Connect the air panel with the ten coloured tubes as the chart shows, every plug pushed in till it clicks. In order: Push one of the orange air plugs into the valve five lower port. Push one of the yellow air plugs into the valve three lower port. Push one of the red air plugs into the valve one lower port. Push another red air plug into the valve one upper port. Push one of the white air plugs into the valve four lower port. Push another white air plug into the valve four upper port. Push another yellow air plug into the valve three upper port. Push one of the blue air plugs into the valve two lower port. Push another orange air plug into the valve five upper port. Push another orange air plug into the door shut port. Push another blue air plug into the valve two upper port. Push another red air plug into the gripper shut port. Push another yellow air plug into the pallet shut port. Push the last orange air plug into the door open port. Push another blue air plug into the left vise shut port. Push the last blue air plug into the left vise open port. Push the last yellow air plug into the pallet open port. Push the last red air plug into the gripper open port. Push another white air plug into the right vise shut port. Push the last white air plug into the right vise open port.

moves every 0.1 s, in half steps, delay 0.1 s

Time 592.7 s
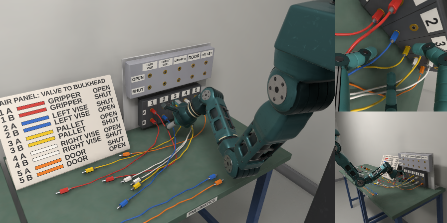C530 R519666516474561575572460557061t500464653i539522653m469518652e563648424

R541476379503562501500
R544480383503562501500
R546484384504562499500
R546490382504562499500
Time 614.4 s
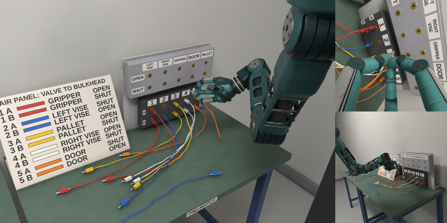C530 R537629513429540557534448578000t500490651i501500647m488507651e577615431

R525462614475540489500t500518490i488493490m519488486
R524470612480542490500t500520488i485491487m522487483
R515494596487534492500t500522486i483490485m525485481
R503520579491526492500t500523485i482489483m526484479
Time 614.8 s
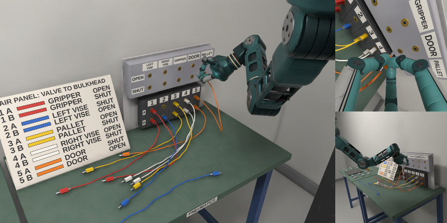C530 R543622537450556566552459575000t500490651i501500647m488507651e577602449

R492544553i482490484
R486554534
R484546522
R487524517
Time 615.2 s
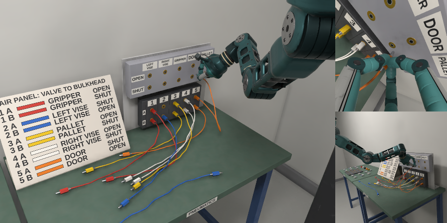C530 R543630550459560568559461570000t500490651i500500647m488507651e575595457

R492510509
Rt500521487i484491486m524486482
R499502498499500498500t500516491i489494491m518489487
Rm518489487
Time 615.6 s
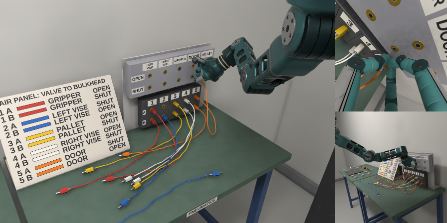C530 R541633552459560569559460570000t500490651i500500647m488507651e574592459

hold
Rm518489487
R498500501t500510495i496498497m511493493
R495498504494502496500m510493493
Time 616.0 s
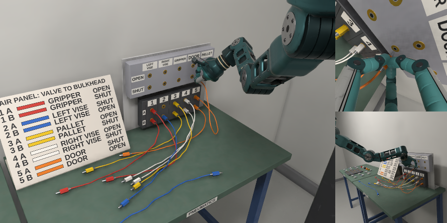C530 R541633552460561569559460570000t500490651i501500647m488507651e574593459

R492496507489502491500m510493493
R490496509489502491500t500511495i495497497m511492493
R492500509
R492500509497500499500
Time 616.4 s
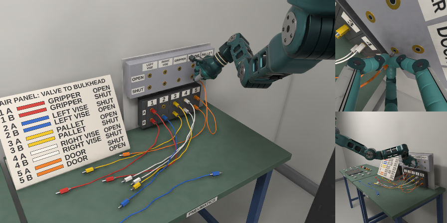C530 R540633553463566565558462572001t500489651i501501647m488507651e572588462

R494500508
Rm511492494
Rm510493494
Ri496498497m510493494
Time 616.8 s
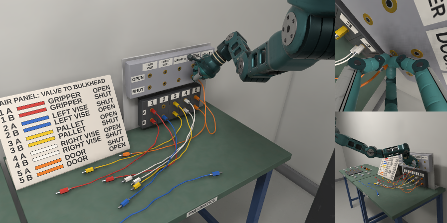C530 R539633555464567564558462572001t500489652i501501647m488507651e571585464

R497500503t500510495i496498498m510493494
Rt500512494i494496496m512491492
Rt500514492i491495494m515490490
Rt500516491i489494492m517489489
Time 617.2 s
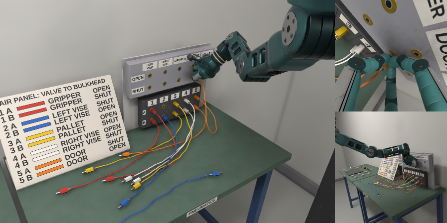C530 R539633555464567564558462572001t500489652i501501648m488507651e571585465

R499500503t500518490i488493491m519488487
Rt500519489i486492489m521486485
Rt500520488i485492488m522486484
Rm521486484
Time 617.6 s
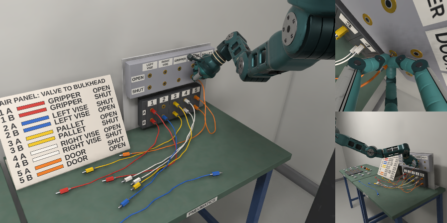C530 R539633555464567564558462572000t500490652i501500647m488507651e571585465

Rm521486485
R497500503t500524485i481489484m526484480
R494500508t500525484i480489482m527483478
R491500511m527483478
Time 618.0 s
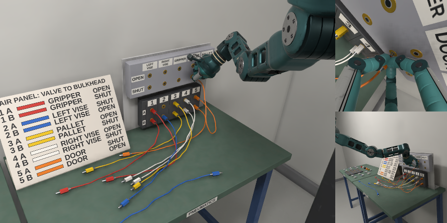C530 R539633555464567564558462572000t500490651i500500647m488507651e571585465

R489500512
R489502512
R488502514
R485502518
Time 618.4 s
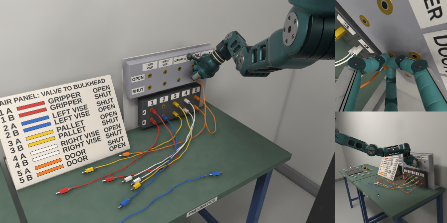C530 R538633556464568564558462572000t500490651i500500647m488507651e571582467

R483504520
R482504521
R483504520
R483504520
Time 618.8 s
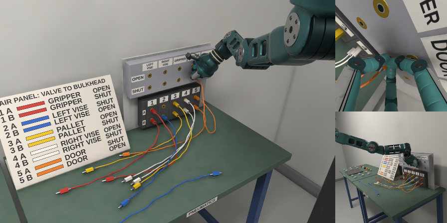C530 R537633557464568564558463572000t500489652i499500646m488507651e570577469

R483504520
hold
hold
R488506514t500525484i483490484
R492506507t500514490i493496492m518490486
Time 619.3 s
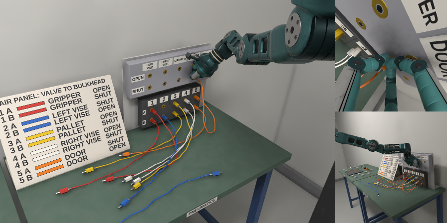C530 R537633558464568564558463572001t500489652i498499646m488507651e570574471

R495506504t500493498i514508503m498501497
R497504499t500480501i530517506m483510501
R502504493t500476502i534520508m480511502
R506496487t500482502i537521509m483510503
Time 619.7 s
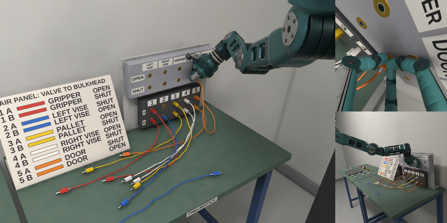C530 R537633557464567564558462572009t500481650i502501644m485509650e570581467

R517480475t500493501i536521507m493504501
R527474460500502500500t500499500i532519504
R534476445499512498500t500501500i522513501
R542482434499522498500i502501500
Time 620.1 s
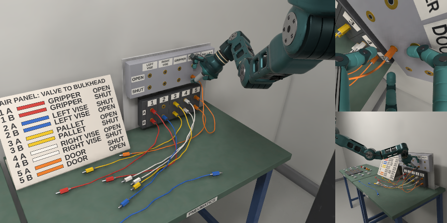C530 R541630551464567565559462571061t500464653i539522653m469518652e573591460

R543486427501538497500i488493500
R540494424503554497500i485491500
R534498424504562499500i489494500
R531500427504564499500
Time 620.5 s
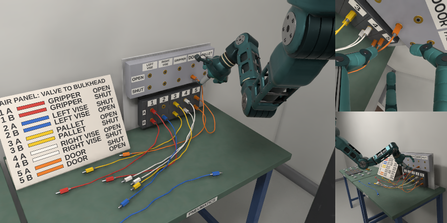C530 R550627537483566573574460554058t500465652i536521653m469518652e573607444

R530500431503562497500
R533500433503562497500
R535500432503562497500
R534500430505562496500
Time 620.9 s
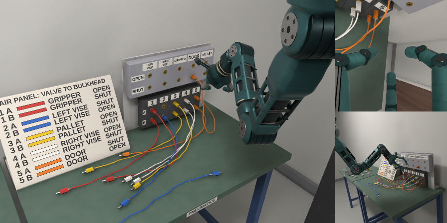C530 R558627522518565574589458515054t500465652i531518653m469518652e569617426

R536500429505564496500
R538502429503564497500
R540504428503562497500
R543506425503562497500
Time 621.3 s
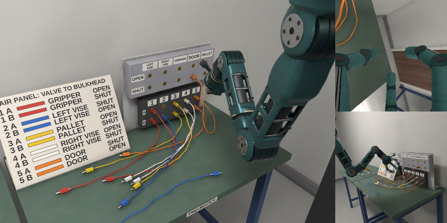C530 R566627506551562560586456473054t500465652i531518653m469518652e567621415

R545508420503564497500
R547508417503564497500
R549510417503564497500
R551510418503562497500
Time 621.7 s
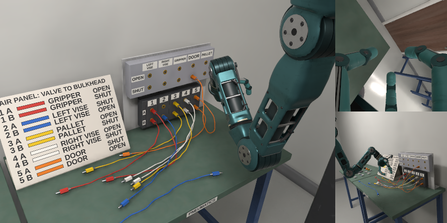C530 R576628489573560533564456437054t500465652i531518653m469518652e566622408

R551510418503562495500
R549510419503564495500
R550510421503562497500
R549508423503560497500
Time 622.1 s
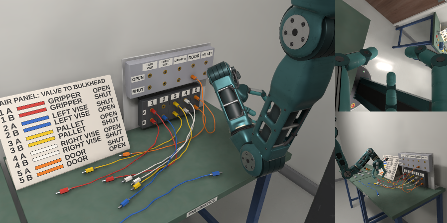C530 R586630470582557498529457414054t500465652i531518653m469518652e568623404

R542506436501550497500
R532506450501538497500
R518504471501522497500
R507502489499510498500
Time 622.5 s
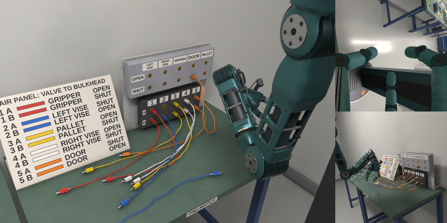C530 R595632456577557470495459409054t500465652i531518653m469518652e569623402

hold
hold
hold
hold
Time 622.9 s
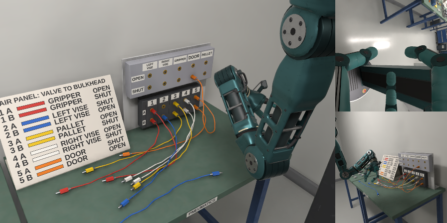C530 R596632454576556467491459409054t500465652i531518653m469518652e569623402

B500500502
B501500510
B503500525
R498500501 B506500541
R496500501 B507500554
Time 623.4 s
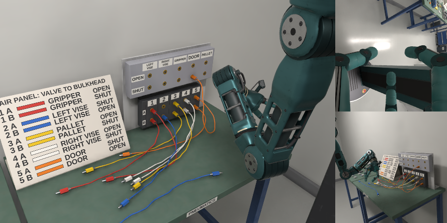C530 R593632455577556469494459409054t500465652i531518653m469518652e568623402

B508500563
B509501570
B511501575
B511501576
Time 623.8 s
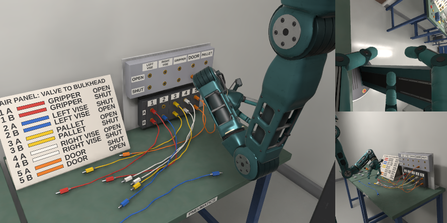C530 R577632458581556483510458410054t500465652i531518653m469518652e562623402

R498500501 B510501572
B509501566
B508500557
B506500546
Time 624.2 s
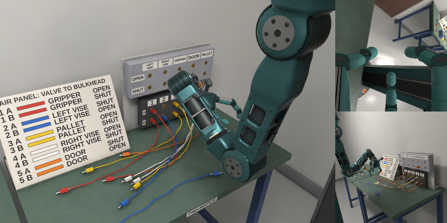C530 R556632459583556501529458414054t500465652i531518653m469518652e554623401

B504500533
B502500519
hold
R504500501
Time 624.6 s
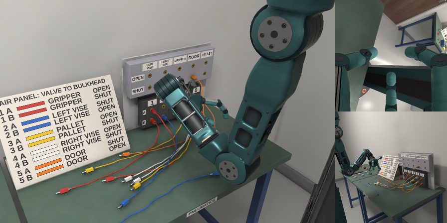C530 R547632457582556510538459417054t500465652i531518653m469518652e551623399

hold
hold
hold
hold
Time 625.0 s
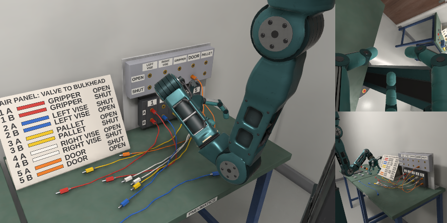C530 R547632457582556510538459417054t500465652i531518653m469518652e551623399

R500504500
R500514500e500514500
R500528500e500530500
R500540500e500542500
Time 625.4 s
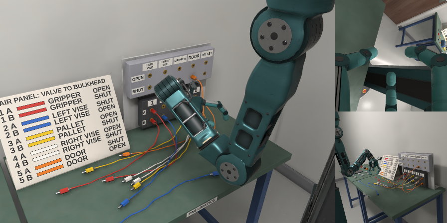C530 R547634457582556509538458417054t500465652i531518653m469518652e551624399

R500550500e501544497
R500554500e503544497
R500548500e502544499
R500546500e500544500
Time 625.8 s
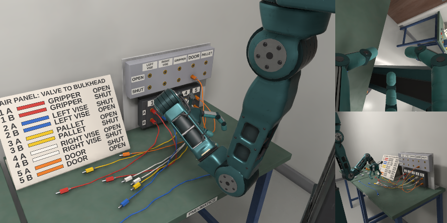C530 R547645457582556509538459417054t500465652i531518653m469518652e551633398

R500542500e500544500
R500542500e500542500
R500540500e500542500
R500542500e500542500
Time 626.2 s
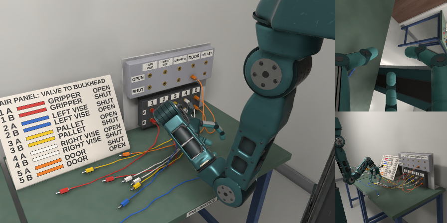C530 R547654457582556510538459417054t500465652i531518653m469518652e551642398

R500542500e500542500
R500538500e498542501
R500528500e495542504
R500514500e495526504
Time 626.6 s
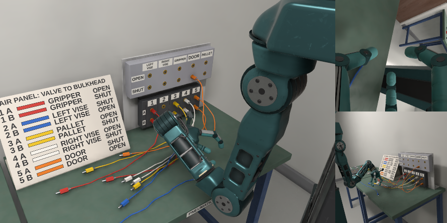C530 R547662457582556510538458417054t500465652i531518653m469518652e551651398

hold
hold
hold
hold
R500528500
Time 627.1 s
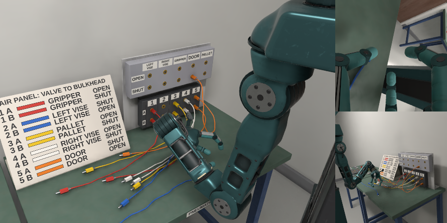C530 R547663457582556510538459417054t500465652i531518653m469518652e551654399

R501554502
R503562501
R502552499
R502532499
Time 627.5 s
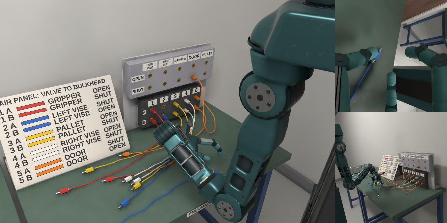C530 R548672457583556509537458417054t500465652i531518653m469518652e553655397

R500514500
hold
hold
hold
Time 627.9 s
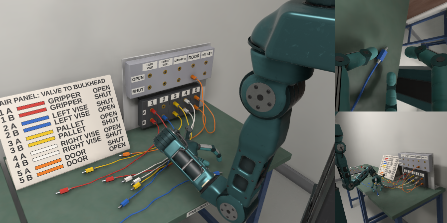C530 R548676457582556510538459417054t500465652i531518653m469518652e555655396

hold
R500498500
R498498501
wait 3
R506508500500498500500t500505500i495497500m504498500
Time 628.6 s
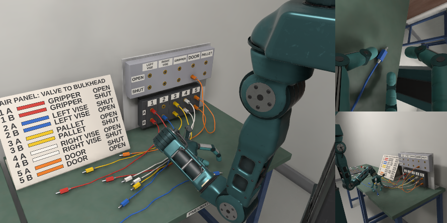C530 R548676457582556510538459417054t500465652i531518653m469518652e554655396

R513518502500494500500
R515520501500494500500t500505500i495497500m504498500
R515518501500496500500t500505500i495497500m504498500
R513518502500496500500t500505500i495497500m504498500
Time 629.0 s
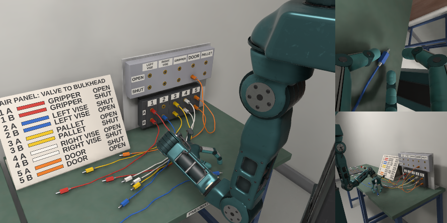C530 R550679458582556512540458418043t500471652i526515653m473515652e557655394

R511518503t500505500i495497500m504498500
R507516502t500505500i495497500m504498500
R505512503t500505500i495497500m504498500
R503510501t500505500i495497500m504498500
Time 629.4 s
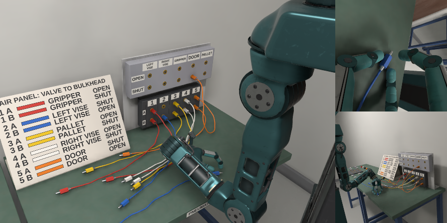C530 R552682458582556513541458419031t500477652i519511653m478513652e559655392

R500510500t500505500i495497499m504498500
R500512500t500505500i495497500m503498501
R501514502t500504500i495497500m502499501
R501516502t500498500i496497500m497502501
